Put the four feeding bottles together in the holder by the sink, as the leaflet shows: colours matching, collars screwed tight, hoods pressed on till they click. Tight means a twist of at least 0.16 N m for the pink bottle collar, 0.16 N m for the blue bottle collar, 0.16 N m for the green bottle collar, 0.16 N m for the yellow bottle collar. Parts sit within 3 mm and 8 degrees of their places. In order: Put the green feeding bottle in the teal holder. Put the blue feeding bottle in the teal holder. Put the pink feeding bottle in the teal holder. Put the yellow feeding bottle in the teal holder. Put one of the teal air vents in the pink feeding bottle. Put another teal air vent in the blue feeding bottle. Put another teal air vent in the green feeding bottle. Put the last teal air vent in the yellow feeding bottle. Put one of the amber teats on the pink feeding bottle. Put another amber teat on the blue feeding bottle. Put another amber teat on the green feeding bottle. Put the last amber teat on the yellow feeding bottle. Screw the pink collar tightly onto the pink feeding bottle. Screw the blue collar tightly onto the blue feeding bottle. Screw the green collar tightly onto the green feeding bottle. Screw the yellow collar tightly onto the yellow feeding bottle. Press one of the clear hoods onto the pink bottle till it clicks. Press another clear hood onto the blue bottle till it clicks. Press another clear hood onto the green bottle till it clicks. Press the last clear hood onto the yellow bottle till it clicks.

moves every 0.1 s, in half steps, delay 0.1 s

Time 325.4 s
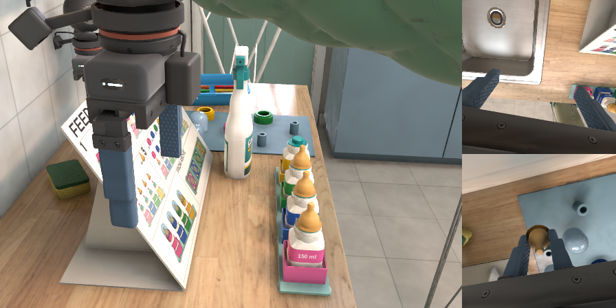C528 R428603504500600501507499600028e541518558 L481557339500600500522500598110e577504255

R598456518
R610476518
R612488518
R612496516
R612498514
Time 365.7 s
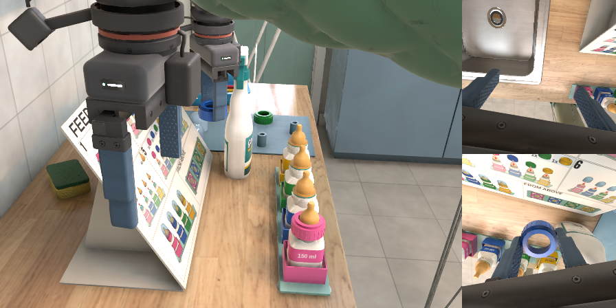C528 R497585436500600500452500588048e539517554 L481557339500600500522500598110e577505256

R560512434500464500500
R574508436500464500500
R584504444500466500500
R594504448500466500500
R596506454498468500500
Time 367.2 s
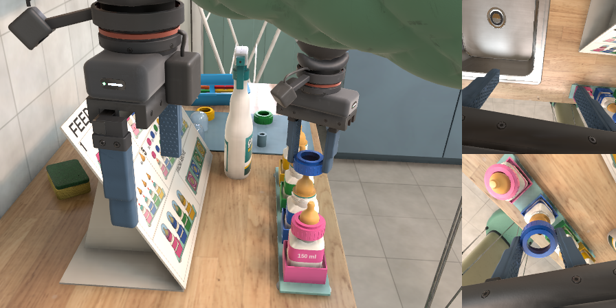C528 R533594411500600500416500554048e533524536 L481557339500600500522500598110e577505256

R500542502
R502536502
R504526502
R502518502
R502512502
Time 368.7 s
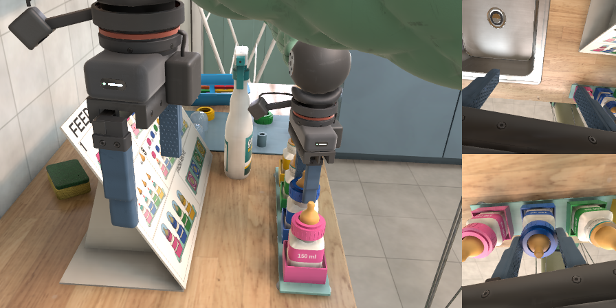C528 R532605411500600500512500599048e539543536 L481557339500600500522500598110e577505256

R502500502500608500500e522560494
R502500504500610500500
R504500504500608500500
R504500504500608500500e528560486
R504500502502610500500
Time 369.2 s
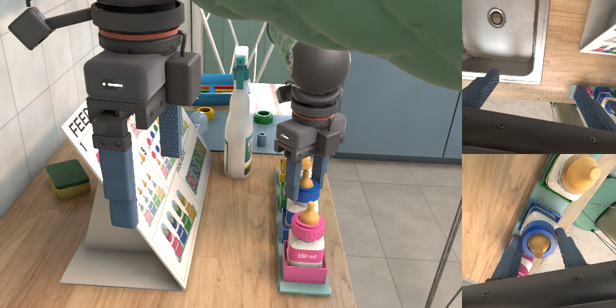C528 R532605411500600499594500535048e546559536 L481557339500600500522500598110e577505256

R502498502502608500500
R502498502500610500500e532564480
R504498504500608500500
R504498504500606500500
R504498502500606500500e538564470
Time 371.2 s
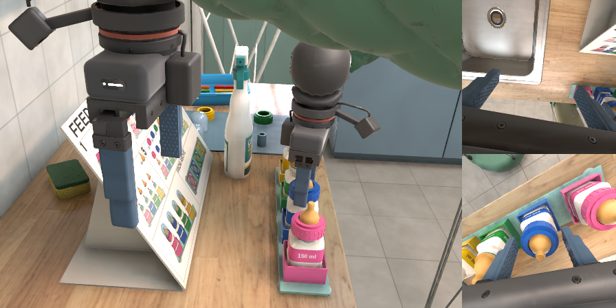C528 R532605411500600501498501400064e560583529 L481557339500600500522500598110e576505256

R502496502498388500500
R502496502498388500500e458436516
R504496500500390500500
R504496500500390500500
R502496502500388498500
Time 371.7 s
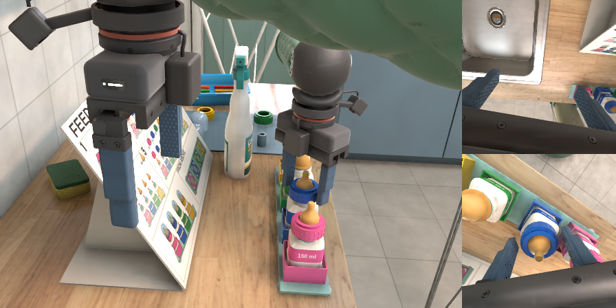C528 R532605411499600501579501439064e549564535 L481557339500600500522500598110e577505256

R502496502500390498500
R502496502498390500500e472444502
R502496502498392500500
R502496502500388500500
R504496502500390500500e478452494
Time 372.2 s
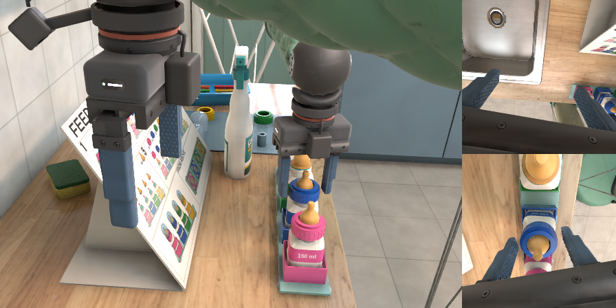C528 R532605411499600500593500536064e541548537 L481557339500600500522500598110e577505256

R504496502500388498500
R502496500500390498500
R502496500500388500500
R502498502500388500500
R502496502500388500500
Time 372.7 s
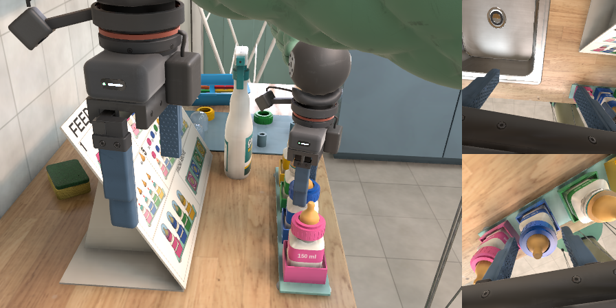C528 R532605411500600500515500599064e536534536 L481557339500600500522500598110e577505256

R504496502500396500500
R504496502500422500500
R502498502500454500476
R502498500500476500500
hold
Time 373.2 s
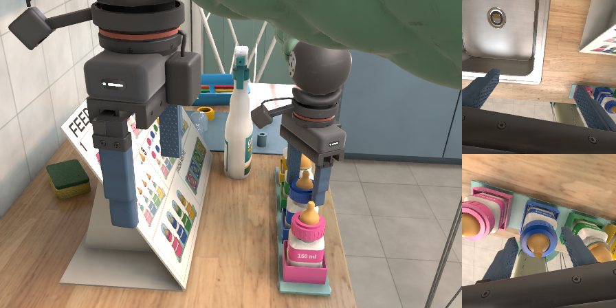C528 R532605411500600500455500589049e534526535 L481557339500600500522500598110e577505256

hold
R502498502500502500500
R502500502500512500500
R502500502500520500500
R504500502500514500500
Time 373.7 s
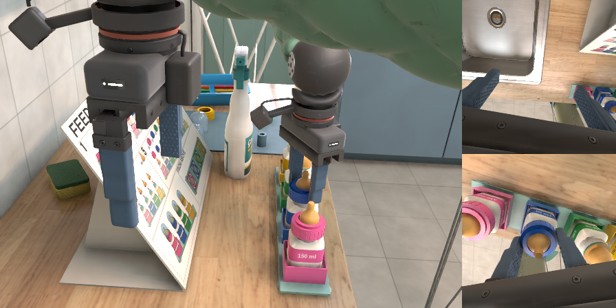C528 R532605411500600500462500592049e534527535 L481557339500600500522500598110e577505256

hold
hold
R502500502500544500500e506528498
R502500502500586500500
R502500502500600500500
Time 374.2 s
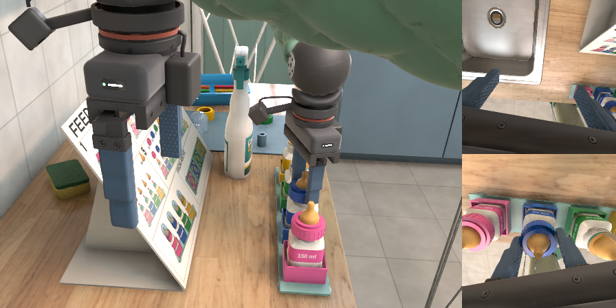C528 R532605411500600500494500600049e535532535 L481557339500600500522500598110e577505256

R502500502500602500500
R502500502500604502500
R504500502500604502500e518554498
R502500502500602500500
R502500502500602500500
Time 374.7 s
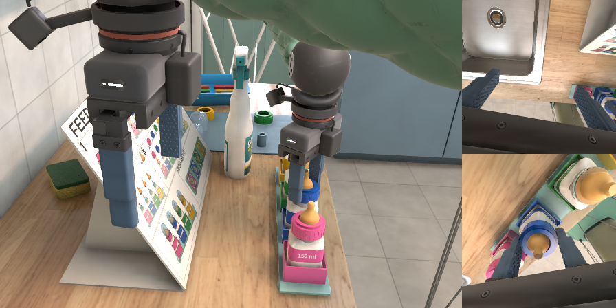C528 R532605411500600500577500563049e540544536 L481557339500600500522500598110e577505256

R504500502500602500500
R504500502500604502500e524560492
R504500502500604502500
R502500502500604500500
R502500502500600500500
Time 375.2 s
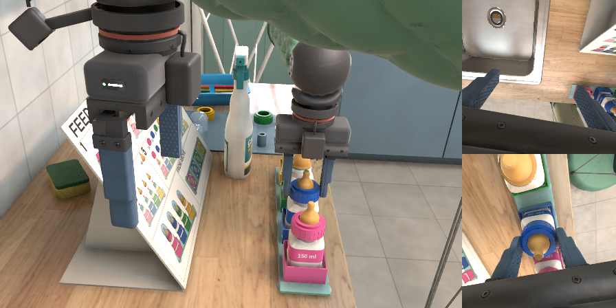C528 R532605411500600500596500473049e546559536 L481557339500600500522500598110e577505256

R504498502500600500500
R504498502500600500500
R504498502500604500500e534564478
R502498502502602500500
R502498502502602500500
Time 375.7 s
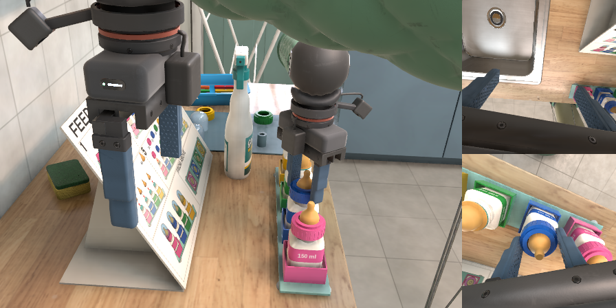C528 R532605411500600500534500406049e555574533 L481557339500600500522500598110e577505256

R502498502500602500500
R504498502500602502500e542562466
R504498502502600500500
R504498502502596500515
R504498502500560500500e516526476
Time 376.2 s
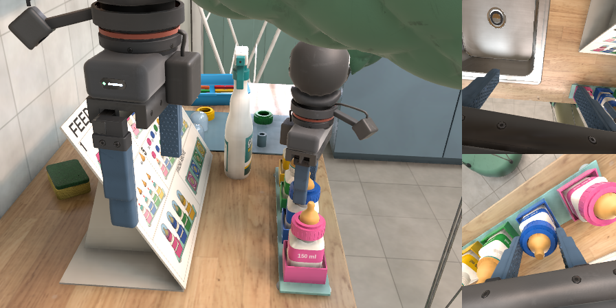C528 R532605411500600500444500417054e567590526 L481557339500600500522500598110e576505256

Re492494494
R502496502500500500500e478476504
R502496502500488500500e474468506
R502498502500450500500
R502496500500412500500
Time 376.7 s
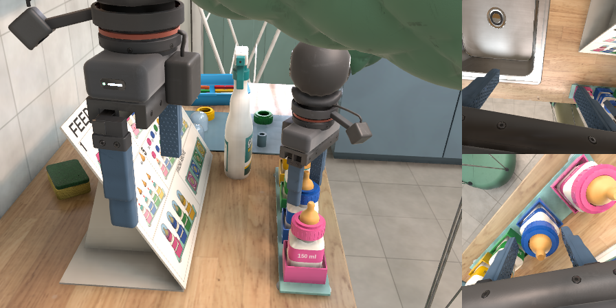C528 R532605411500600500451500413064e562585528 L481557339500600500522500598110e576505256

R502498502500396500500
R502496502500392500500
R502496502500388500500
R504496502500390500500
R504496502500390500500
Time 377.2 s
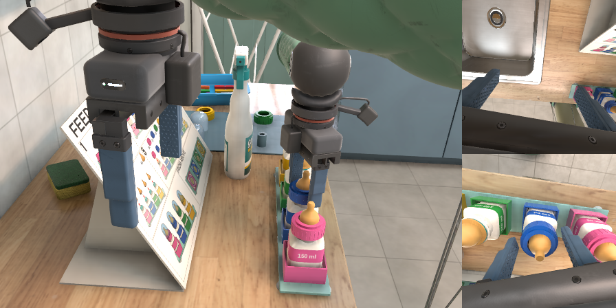C528 R532606411499600500547501412064e550566534 L481557339500600500522500598110e577505256

R502496502500390498500e468444504
R502498502500390498500
R504498502500390500500
R502496502498390500500
R502496500498390498500
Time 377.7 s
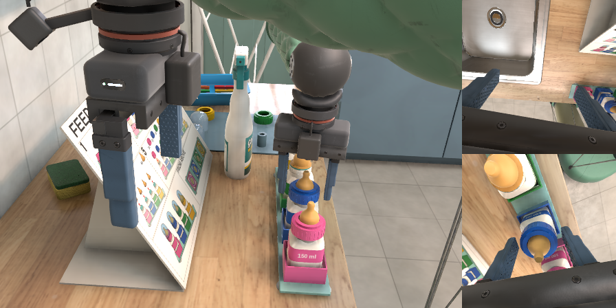C528 R532606411500600500600500496064e542550536 L481557339500600500522500598110e577505256

R502496500500392500500
R504496502500390500500
R504496502500392500500
R502496502500388500500e482458490
R502496500500388500500
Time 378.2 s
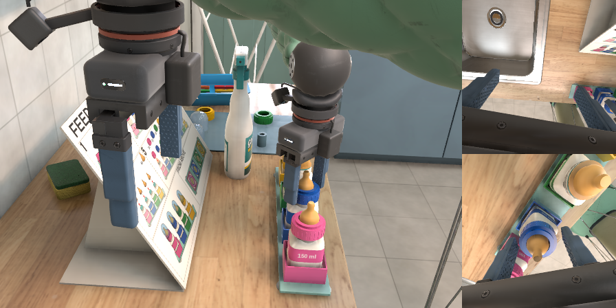C528 R532605411499600500556500583064e537536536 L481557339500600500522500598110e577505256

R504498502500392498500
R502496502500390498500
R502498502500394500500
R502496502500424500500
R504496502500454500476
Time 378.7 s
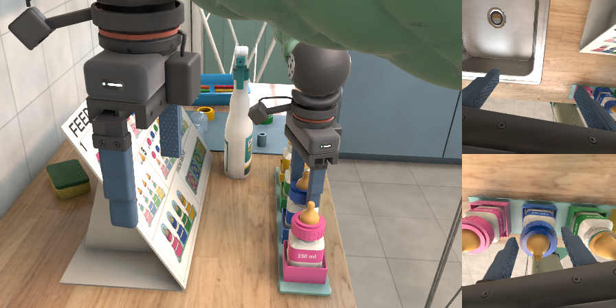C528 R532606411500600500468500595064e533525534 L481557339500600500522500598110e577505256

R502496502500476500500
hold
hold
R504498502500504500500
R504500502500512500500
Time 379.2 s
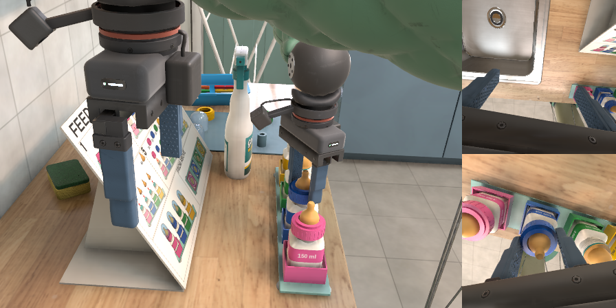C528 R532605411500600500458500591049e533524534 L481557339500600500522500598110e577505256

R502502502500518500500
R502502502500514500500
hold
hold
R502502502500544500500
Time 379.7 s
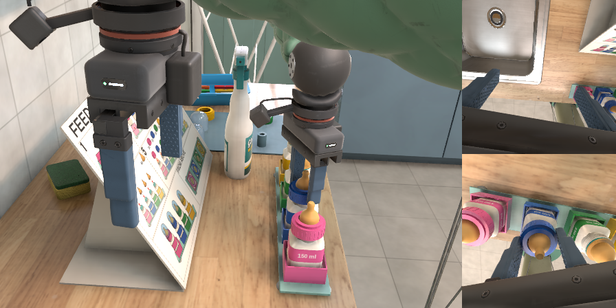C528 R532605411500600500466500594049e533525534 L481557339500600500522500598110e577505256

R502502502500586500500
R502502502500600500500
R502502502498604500500
R502500502500602502500
R502502502500604502500e518556498
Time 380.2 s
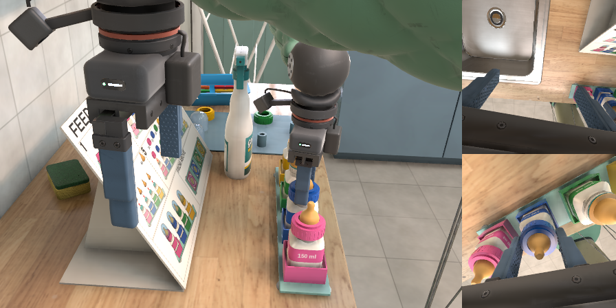C528 R532605411500600500559500581049e536535536 L481557339500600500522500598110e577505256

R502500502500604500500
R502500502500600500500
R504500502500602500500
R504500502500602502500
R504500504500602502500
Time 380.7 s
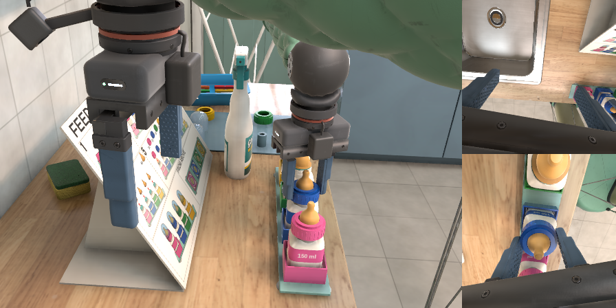C528 R532605410500600500600500500049e541548537 L481557339500600500522500598110e577505256

R502500504500602500500
R502500502500602500500
R502500502502602500500e526562484
R504500502502602500500
R504500502500600500500
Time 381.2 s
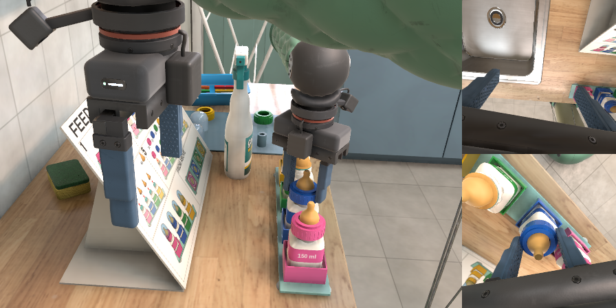C528 R532606411500600500566500425049e548563535 L481557339500600500522500598110e577505256

R504500502500576500500e514528488
R504500502500552500500e492490494
R502500502500538500500
R502500502500538500500
R504498502502538500500
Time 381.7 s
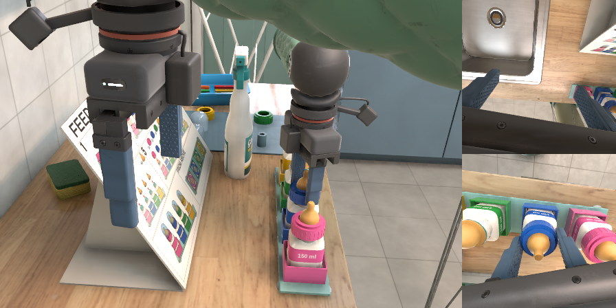C528 R532606411500600500519500402049e550567535 L481557339500600500522500598110e577505256

R504498502502538500500e504510490
R504498504500538500500e490484498
R504498504500538500500e486478498
R502498502500528500500
R502498502502518500500
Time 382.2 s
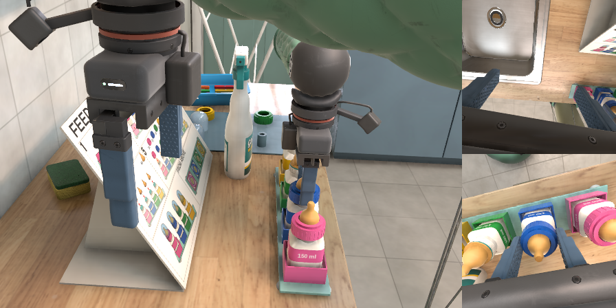C528 R532606411500600500488500401049e550566535 L481557339500600500522500598110e577505256

R502498502502516500500
R502498502500516500500
R502498504500514500500
R502498504500514502500
R502498502502514502500
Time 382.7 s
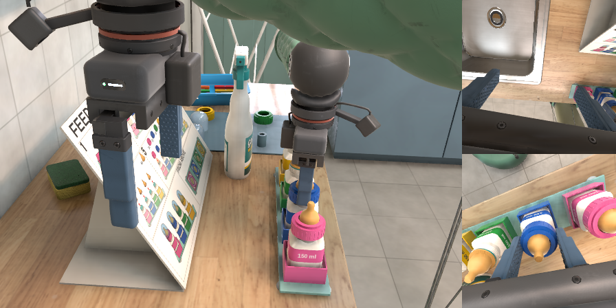C528 R532606411500600499477499403049e551568535 L481557339500600500522500598110e577505256

R502496502500498500500
hold
hold
R504498502
hold
R504498502500500500518
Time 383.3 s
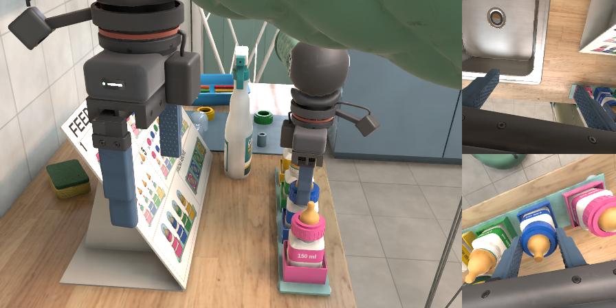C528 R532606411500600499478499403048e551567535 L481557339500600500522500598110e577505256

hold
hold
hold
R502496500
hold
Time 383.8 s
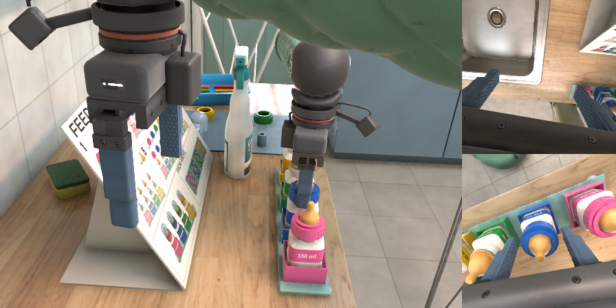C528 R533606411500600499478499403066e551567535 L481557339500600500522500598110e577505256

hold
hold
R502470502e482474496
R504440504e462436502
R504416514e458420510
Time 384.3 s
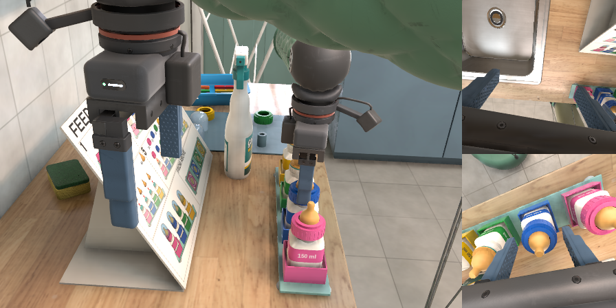C528 R532600411500600499478499403066e547561535 L481557339500600500522500598110e577505256

R510408528500496500500e460402526
R518422558500484500500e480412554
R524448584500472500500e506442576
R526474592500466498500
R524490586500464498500
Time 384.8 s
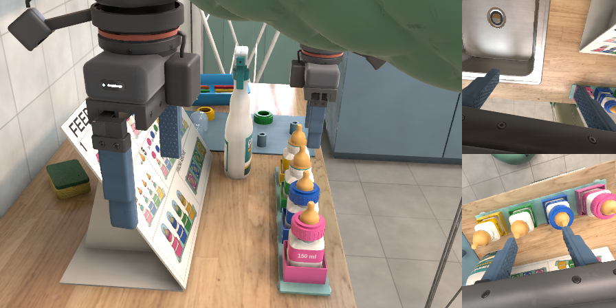C528 R537584427500600499495499400066e545543552 L481557339500600500522500598110e577505256

R520500578500462500500
R520504570500462500500
R520504568502462500500
R518504564502462500500
R516504564500462500500
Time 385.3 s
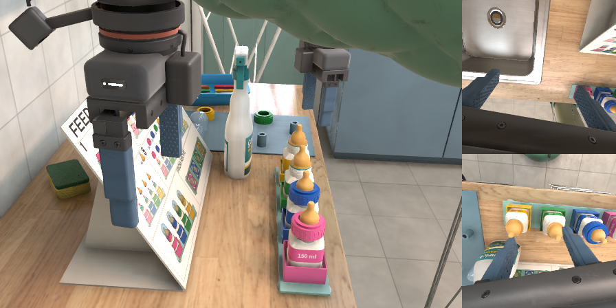C528 R541585446500600500530500405066e554538571 L481557339500600500522500598110e577505256

R516504562500462498500
R514504562500462500500
R512504560500462500500
R510506560500462500500
R510508556500464500500e534478542
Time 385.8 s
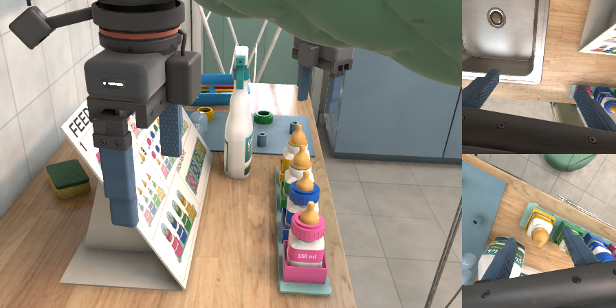C528 R544587462500600499562499421066e565533586 L481557339500600500522500598110e577505256

R508508558500464500500
R504508556500464500500
R500510556500462500500e540496536
R496514558500462500500e544504536
R488516554500462500500
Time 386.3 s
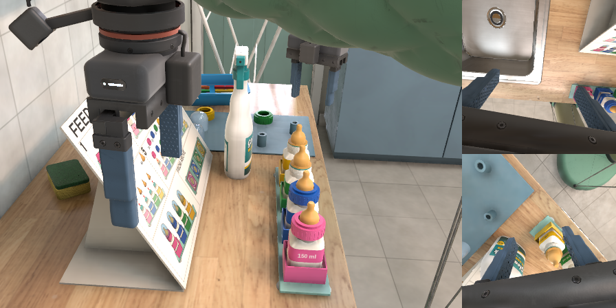C528 R544590477501600500585499448066e577530598 L481557339500600500522500598110e577505256

R482518552500462500500
R478520548500464502500
R476522550500464502500
R476518552500462500500
R478516556502462500500
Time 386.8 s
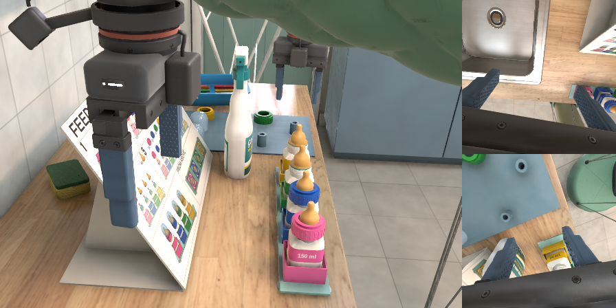C528 R537596492501600500599499484066e586527606 L481557339500600500522500598110e577505256

R480516560500464502500
R480516564500464502500
R482516572500462500500
R480516576500462500500e534480524
R480518584500462500500e538482524
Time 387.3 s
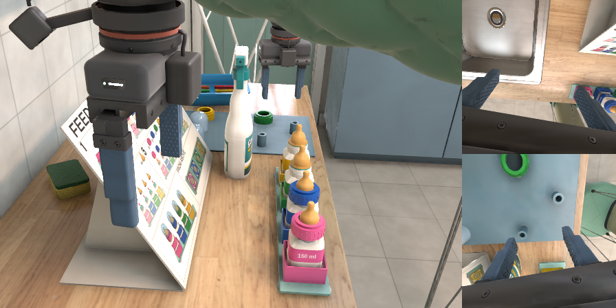C528 R531601508500600500599500515066e597522614 L481557339500600500522500598110e577505256

R480522592500464500500e542484524
R480532592500474500500
R482542584500486502500
R488552564
R494550536
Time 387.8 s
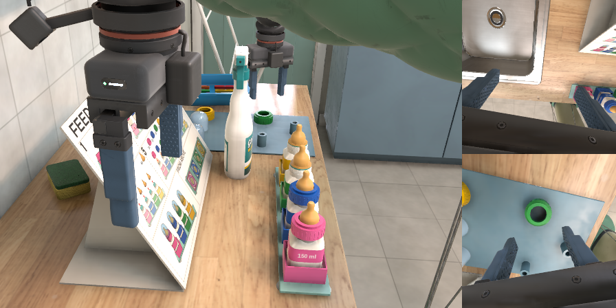C528 R526611530500600500594500535066e608521619 L481557339500600500522500598110e577505256

R498530514
R500508504
R504498500
hold
hold
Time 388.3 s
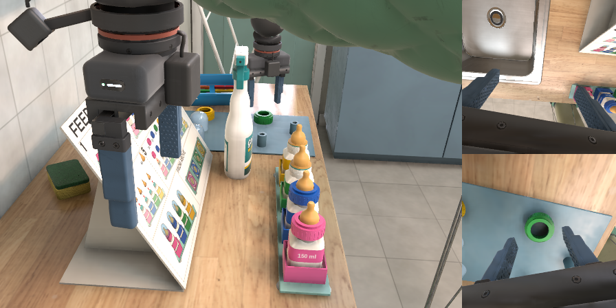C528 R525615531500600500594500535066e609523619 L481557339500600500522500598110e577504256

R502498502
R502506502
R502518500
R502530500
R502538500
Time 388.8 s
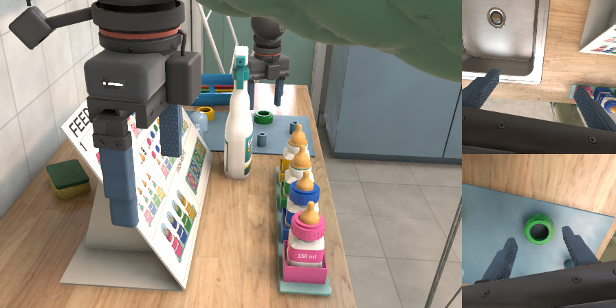C528 R525620531500600500594500535066e608524619 L481557339500600500522500598110e577505256

R502534502
R504528502500500500500e484512490
R504516502e484504492
R502506500
R502500500
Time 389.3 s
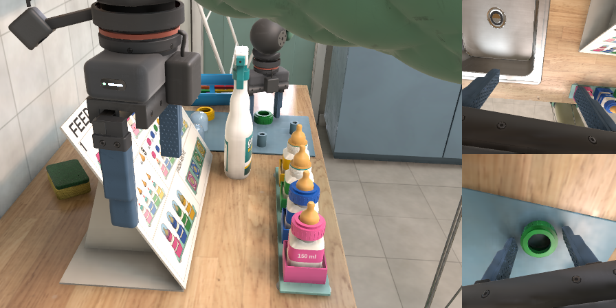C528 R525626531500600500594500535066e607526618 L481557339500600500522500598110e577505256

hold
R502498502500500500474
hold
hold
hold
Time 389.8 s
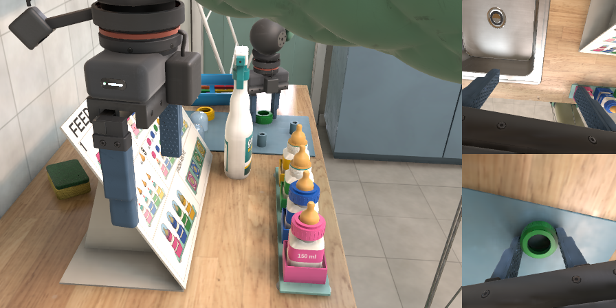C528 R525626531500600500594500535049e607526618 L481557339500600500522500598110e577505256

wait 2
R504470502
R504440502
R502412500
R502398498500498500500
R506394486500490500500
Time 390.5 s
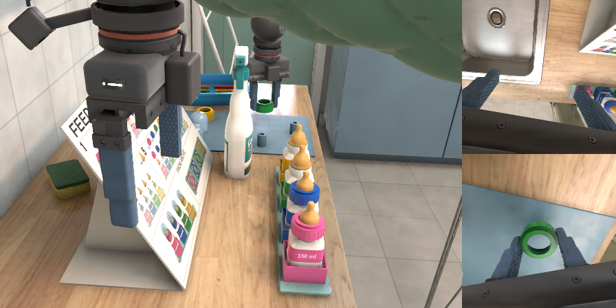C528 R525609531500600500593500535049e609520620 L481557339500600500522500598110e577505256

R510404468500480498500e476464496
R512428450500470498500e462476488
R514450436500464500500e454488482
R516470434500462500500e450496478
R516478438500462500500e450498476
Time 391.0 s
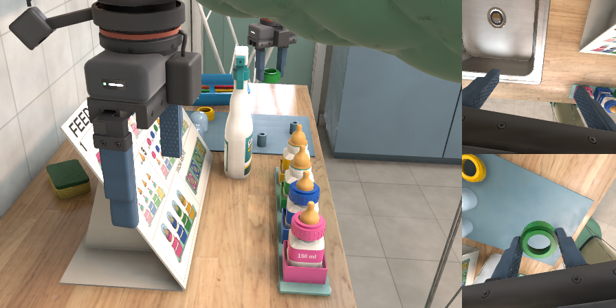C528 R528592517500600500580500560049e602514618 L481557339500600500522500598110e577505256

R518486440500462500500e450502474
R516490442500464500500e448500472
R516492444498464500500e452504472
R514492446498462500500
R514494450500462500500
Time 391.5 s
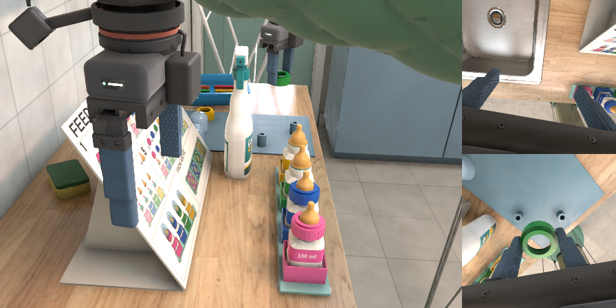C528 R531590503500600500558500582049e591514612 L481557339500600500522500598110e577505256

R514494448500462500500
R514494448500462500500
R514494452500462500500
R514494452500462500500
R512494452498464500500
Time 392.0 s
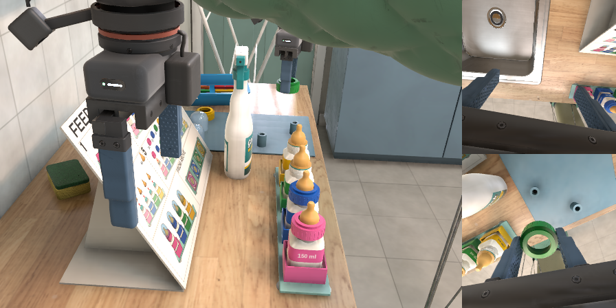C528 R534589489500600500525500597049e579514604 L481557339500600500522500598110e577505256

R512494450498462500500
R512494452500462500500e452496460
R512494452500462500500e450490456
R512492448500462500500e452496458
R504492448500462500500
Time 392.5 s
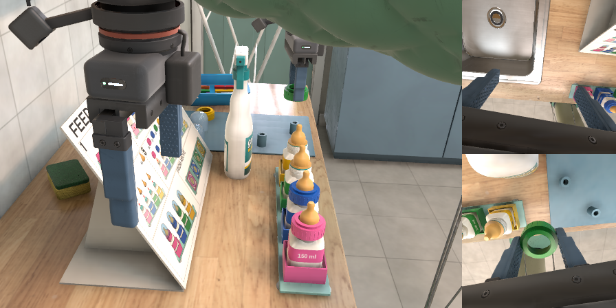C528 R537588475500600500490500599049e568513594 L481557339500600500522500598110e577505256

R498494450500462500500
R496496448500462500500
R496496446498462500500
R498494444498464500500
R500492440500462500500
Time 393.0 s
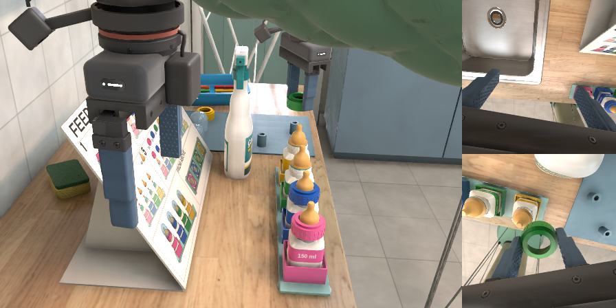C528 R536587460500600500455500590049e556513582 L481557339500600500522500598110e577505256

R498494436500462500500
R498496432500462500500
R498500428500464502500
R498506424498464502500
R500518436498472500500
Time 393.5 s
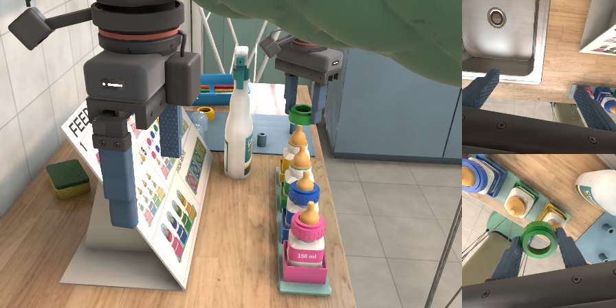C528 R535587441500600501427500569049e543513563 L481557339500600500522500598110e577505256

R500526456500480500500
R502520480
hold
R504498502
hold
